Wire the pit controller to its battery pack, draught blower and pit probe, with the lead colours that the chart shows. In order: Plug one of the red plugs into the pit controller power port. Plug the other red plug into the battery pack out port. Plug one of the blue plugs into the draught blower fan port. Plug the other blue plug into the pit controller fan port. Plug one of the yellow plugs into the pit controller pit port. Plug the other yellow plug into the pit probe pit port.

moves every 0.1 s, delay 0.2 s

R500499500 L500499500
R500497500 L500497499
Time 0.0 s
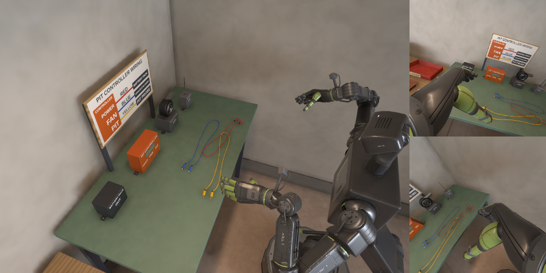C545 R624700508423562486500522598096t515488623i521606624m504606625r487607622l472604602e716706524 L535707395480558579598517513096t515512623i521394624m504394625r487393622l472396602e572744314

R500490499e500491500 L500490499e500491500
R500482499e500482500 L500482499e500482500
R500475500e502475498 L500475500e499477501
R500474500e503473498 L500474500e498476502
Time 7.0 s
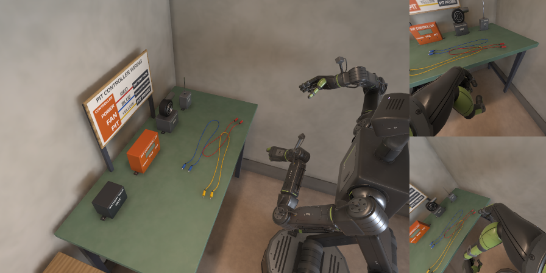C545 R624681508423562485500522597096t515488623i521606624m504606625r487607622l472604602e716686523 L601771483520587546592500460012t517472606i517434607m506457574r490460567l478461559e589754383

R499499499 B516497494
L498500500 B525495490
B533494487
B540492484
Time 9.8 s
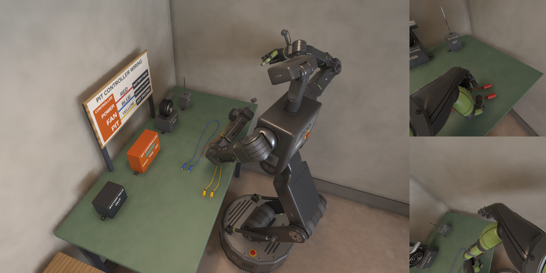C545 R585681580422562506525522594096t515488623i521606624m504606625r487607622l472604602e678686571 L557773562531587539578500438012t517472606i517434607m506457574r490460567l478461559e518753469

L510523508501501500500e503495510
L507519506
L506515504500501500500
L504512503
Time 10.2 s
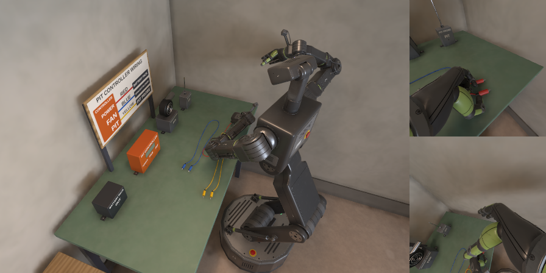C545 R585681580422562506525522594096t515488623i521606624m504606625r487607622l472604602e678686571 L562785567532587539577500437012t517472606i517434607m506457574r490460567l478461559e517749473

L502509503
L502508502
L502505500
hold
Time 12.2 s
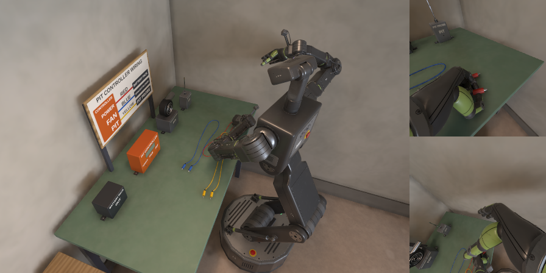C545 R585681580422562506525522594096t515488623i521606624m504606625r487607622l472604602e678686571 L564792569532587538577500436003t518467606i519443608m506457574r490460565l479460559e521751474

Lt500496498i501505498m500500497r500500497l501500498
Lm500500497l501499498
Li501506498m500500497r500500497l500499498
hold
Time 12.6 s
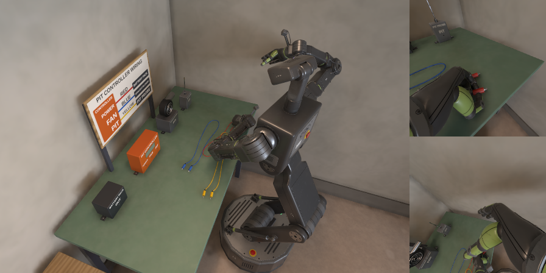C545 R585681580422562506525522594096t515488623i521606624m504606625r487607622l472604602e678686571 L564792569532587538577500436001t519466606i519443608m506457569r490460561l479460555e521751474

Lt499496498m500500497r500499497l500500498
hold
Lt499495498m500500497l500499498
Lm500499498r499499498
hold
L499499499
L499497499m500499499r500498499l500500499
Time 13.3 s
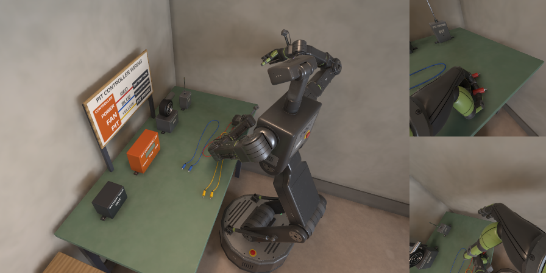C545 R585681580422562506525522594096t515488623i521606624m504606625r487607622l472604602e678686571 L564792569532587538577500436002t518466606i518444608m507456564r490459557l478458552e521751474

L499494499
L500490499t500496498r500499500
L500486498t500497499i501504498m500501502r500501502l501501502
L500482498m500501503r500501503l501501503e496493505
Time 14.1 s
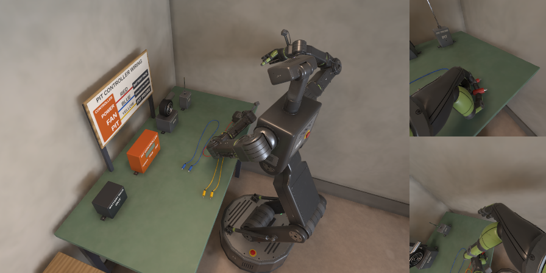C545 R585681580422562506525522594096t515488623i521606624m504606625r487607622l472604602e678686571 L564783569532587538577500436002t518467607i519443609m506456566r490458559l479459554e519749476

hold
hold
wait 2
L491495490500497499500t500495497i501506497m500500501r500500501l500500501
L482491480500493498500t500492496i501509495m500500499r500500499l501500500
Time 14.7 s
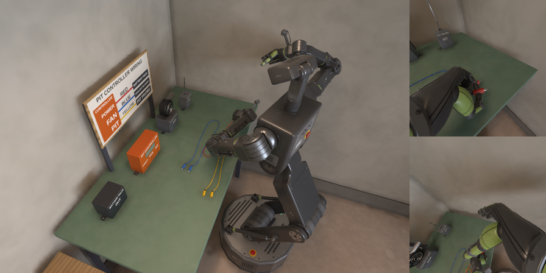C545 R585681580422562506525522594096t515488623i521606624m504606625r487607622l472604602e678686571 L564781569532587538577500436002t518467607i519443609m506456567r490458559l479459554e518746477

L475489473500489497500t501491496m500499497r500499498l500499498e484504482
L470487468500487497500t501490495i502511494m500500497e482503479
L466485465500486497500t501488494i502512493m500499497r500499498e481503476
L465486463500485496500t502486493i503513492l500500499e483503474
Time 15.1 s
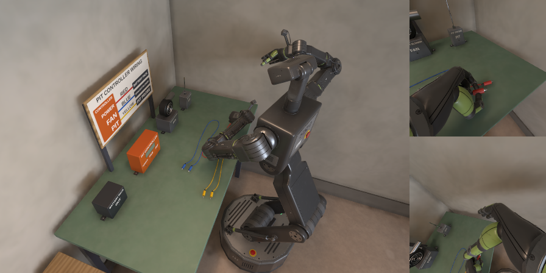C545 R585681580422562506525522594096t515488623i521606624m504606625r487607622l472604602e678686571 L555777561530586542584497446002t517466607i518444608m507456565r490458558l478459553e513747472

L464488462499484496500t502485492i502515491r500500498e484504473
L463489462499483496500t503483490i500515490e486503472
L464492462499482496500t503482489i503516490e488503471
L465495463500482496500e490503471
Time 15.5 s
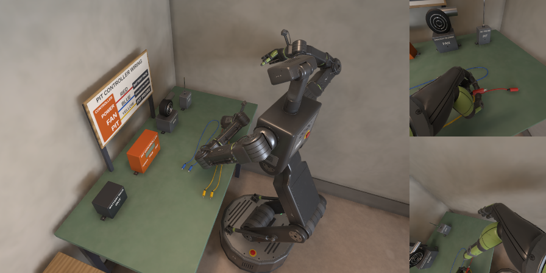C545 R585681580422562506525522594096t515488623i521606624m504606625r487607622l472604602e678686571 L541772547525585547593493464002t517466607i519445608m507455563r490457557l478459552e505749460

L466499464500482496500e492504471
L466500464499482496500e493503471
L467501465499482496500e494501471
L467501466500482496500e495500471
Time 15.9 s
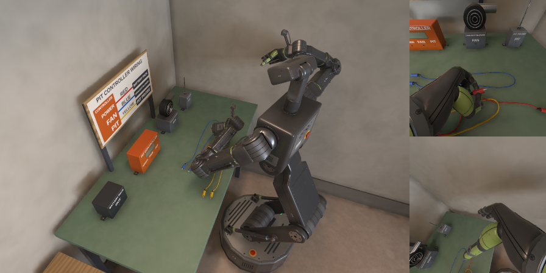C545 R585681580422562506525522594096t515488623i521606624m504606625r487607622l472604602e678686571 L523769529515584553599487494001t517466607i519445608m507455563r490457556l478459551e500750446

L467501466500482495500t502484491i503514492m500500499l500499499e496500471
L467502466499482495500t502489494i502510495r499499499e496499471
L467502466499482496500t502491495i502507496e497496472
L467501466499482496500e498495472
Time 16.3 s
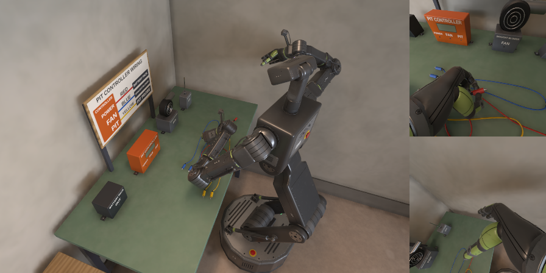C545 R585681580422562506525522594096t515488623i521606624m504606625r487607622l472604602e678687571 L509770514506583555596480521001t517466607i519445608m507455563r490457556l478458551e498751432

L467501467499482496500e497494472
L467502466499482496500i500508495e498493473
L467502466500482496500e499492473
L467502466500482496500e499491474
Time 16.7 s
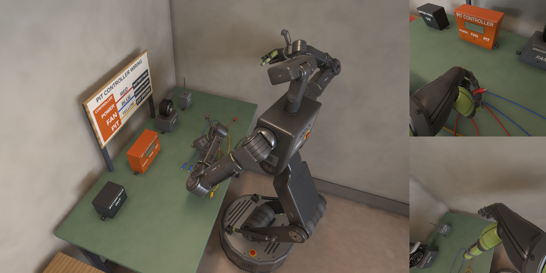C545 R585681580422562506525522594096t515488623i521606624m504606625r487607622l472604602e678687571 L494771499495584554585475546002t518466607i520444608m507455562r489457555l478458550e496748420

L467502466499482496500e499490476
L468501466499482496500e500490477
L468501467499482496500e500489479
L467502467499482496500
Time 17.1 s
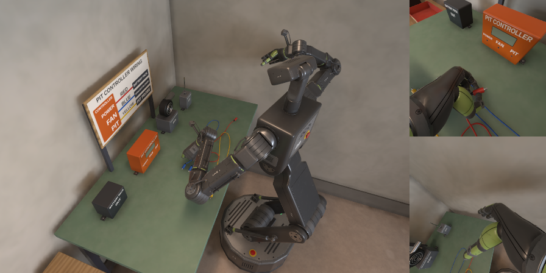C545 R585681580422562506525522594096t515488623i521606624m504606625r487607622l472604602e678687571 L479772484486585551568471567002t518466607i519444608m507455562r489457555l478458550e496745407

L467502467499482496500
L468502468500483496500
L468503471500484496500
L468506476499485497500e498493495
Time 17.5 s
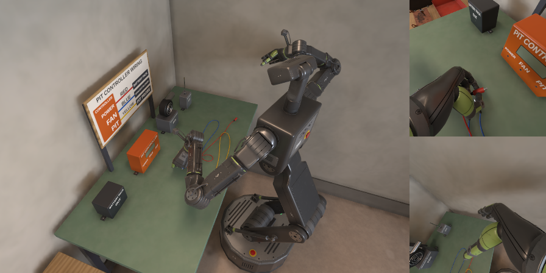C545 R585681580422562506525522594096t515488623i521606624m504606625r487607622l472604602e677687571 L464772470478586545545468583002t518466607i519444608m507455562r489457555l478458550e496740399

L471511487499488498500e496498503
L473515497499492499500
L476517504500495499500t500491495i502509495r500500501
L479517507500497500500
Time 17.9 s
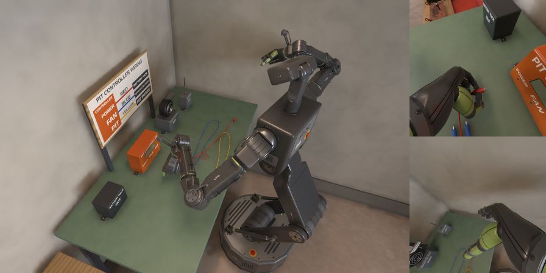C545 R585681580422562506525522594096t515488623i521606624m504606625r487607622l472604602e678687571 L452775461473587540527467590002t518466607i519444608m507455562r489457555l478458550e495737396

L484513507500498500500t500489494i502511494
L489509505t501487493i502512493
L495504502t501488494i502511494
Lt501492496i502508496r500500499
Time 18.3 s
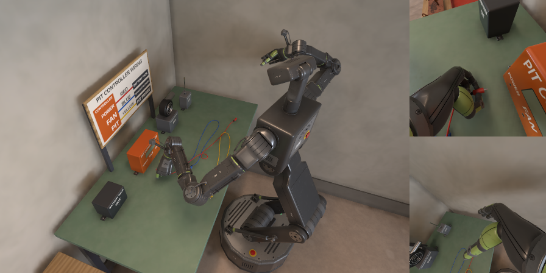C545 R585681580422562506525522594096t515488623i521606624m504606625r487607622l472604602e678687571 L442783464472588539521466592002t518466606i519444608m507455562r489457556l478458550e494741403

hold
hold
hold
hold
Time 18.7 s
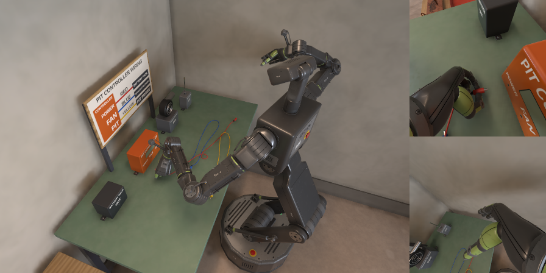C545 R585681580422562506525522594096t515488623i521606624m504606625r487607622l472604602e678687571 L441784464472588539521466592002t518466607i520444608m507455562r490457555l478458550e494741404

hold
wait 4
L496497503499499499500
L492495506499499498500
L493495506499499498500
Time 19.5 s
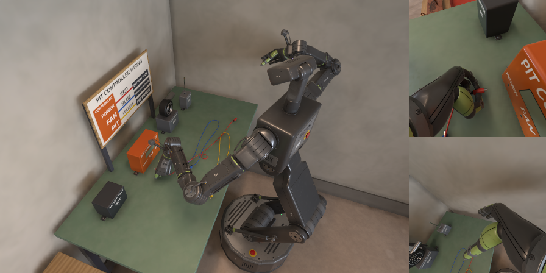C545 R585681580422562506525522594096t515488623i521606624m504606625r487607622l472604602e678687571 L441784464472588539521466592002t518466607i520444608m507455562r490457555l478458550e494741404

L496497503499499498500
L498498501500500499500
hold
hold
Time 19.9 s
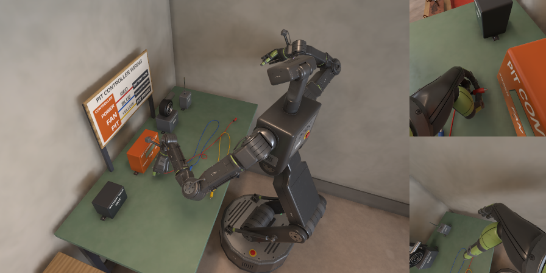C545 R585681580422562506525522594096t515488623i521606624m504606625r487607622l472604602e678687571 L438783467474589537518467593002t518466607i520444608m507455562r490457555l478458550e492741408

hold
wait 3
L496499501500500499500
L491498503499500498500
L488498504499500497500
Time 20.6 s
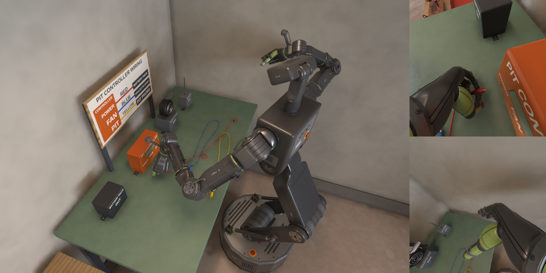C545 R585681580422562506525522594096t515488623i521606624m504606625r487607622l472604602e678687571 L438783466474589537519467593002t518466607i520444608m507455562r490457555l478458550e492741409

L487498504499500497500
L489498504499500498500
L491498503499500499500
L493499502
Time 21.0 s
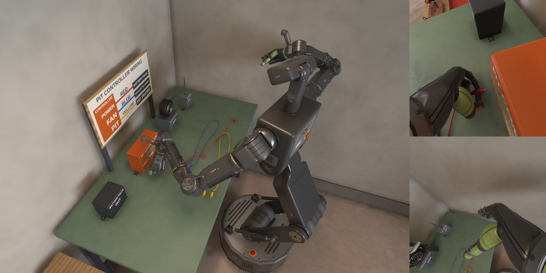C545 R585681580422562506525522594096t515488623i521606624m504606625r487607622l472604602e678687571 L433782468478591536517467593002t518466607i520444608m507455562r490457555l478458550e490740414

L494499502
L494498501t502491496
L495498501
L497499501t503490495i501510495
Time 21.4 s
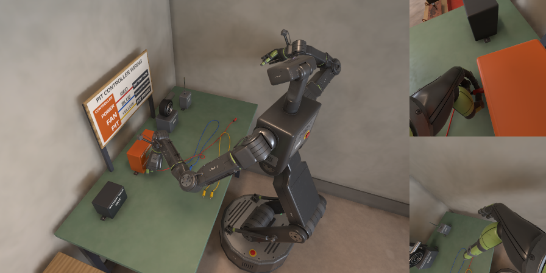C545 R585681580422562506525522594096t515488623i521606624m504606625r487607622l472604602e678687571 L430782469479591535517468593002t518466607i520444608m507455562r490457555l478458550e489739417

Lt501488494i501512493
Lt502486493i501514492
Lt502485492i501515491
Lt503483490i503516489
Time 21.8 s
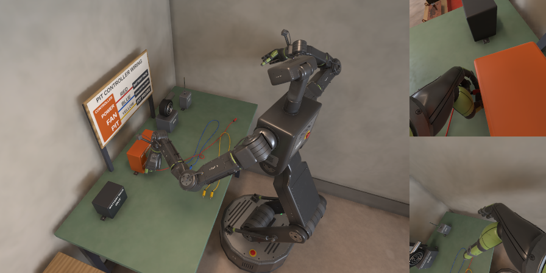C545 R585681580422562506525522594096t515488623i521606624m504606625r487607622l472604602e678687571 L429782470479591535517468593002t518466607i521444608m507455562r490457555l478458550e489739418

Lt503482490i504517489
hold
hold
L497499501t504477485i505521484m500500501
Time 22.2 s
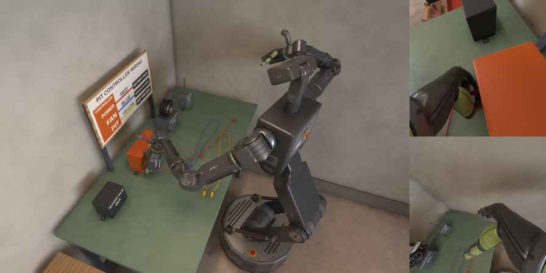C545 R585681580422562506525522594096t515488623i521606624m504606625r487607622l472604602e678687571 L429782470479591535517468593001t517466606i519445608m507455562r490457555l478458550e489739418

L495499503t504476484i505523483
L494499503t505476484
L493498504t505476484
L492498504
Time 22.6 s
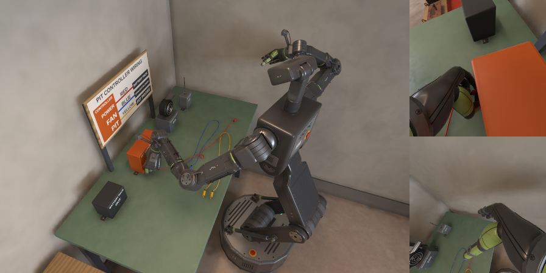C545 R585681580422562506525522594096t515488623i521606624m504606625r487607622l472604602e678687571 L428782470479591535516468593001t516465606i519444608m507455563r490457555l478458550e489739419

L491498505
L490498505
L489498505
L490498505
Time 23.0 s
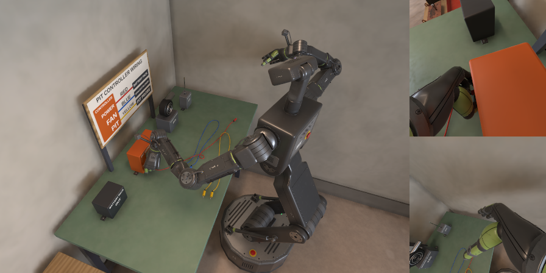C545 R586681580422562506525522594096t515488623i521606624m504606625r487607622l472604602e678687571 L427782470479591535516468593000t514464606i519444608m507455563r490457555l478458550e488738420

L491498505
Lt508477484i506525481
hold
hold
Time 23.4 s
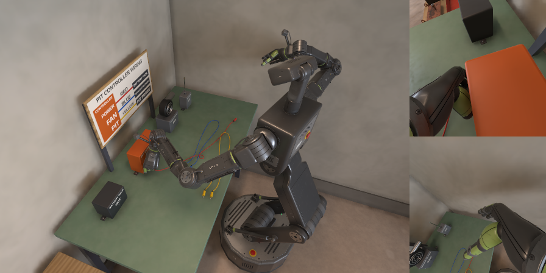C545 R585681580422562506525522594096t515488623i521606624m504606625r487607622l472604602e678687571 L426783471479591535516468593000t513464605i519444608m507455563r490457555l478458550e488738421

L496498503t508479487i505522484r500500501l500501501
L497498502t507488494i503512492m500501504r500502504l501502503
L499499501t505500499i500499498m500501508r500503508l502503505
L501500499t505504501i500494500m500502509r500501505l501502507
L502500498501501501500t504505501i499494500m500500504r500500503
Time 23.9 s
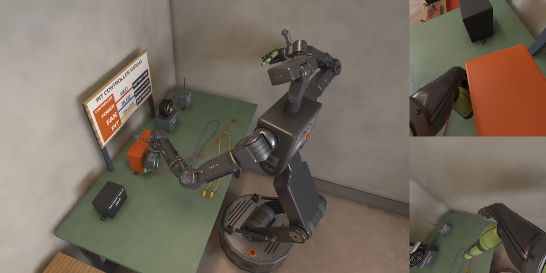C545 R585681580422562506525522594096t515488623i521606624m504606625r487607622l472604602e678687571 L426783471479591535516468593000t513464606i518444608m507455564r490458557l478459551e488738421

L504500498501502503500t502505501m500500502r500500502l500500503
L505499498501502504500t501502501i500499500m500500502r500500502l501500502
L505498497502501504500t500499500r500500502e502499488
L505498497502501505500r500500502
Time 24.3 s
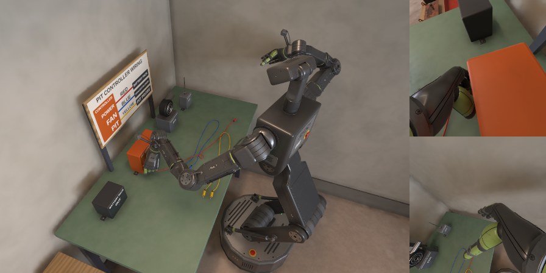C545 R585681580422562506525522594096t515488623i521606624m504606625r487607622l472604602e678687571 L427783471477590536519467593007t518469606i518437608m507456572r490459563l478461558e489739418

L504499498502502505500
L505500498502502504500r500501501
L504498498502502504500
L505499498502502504500
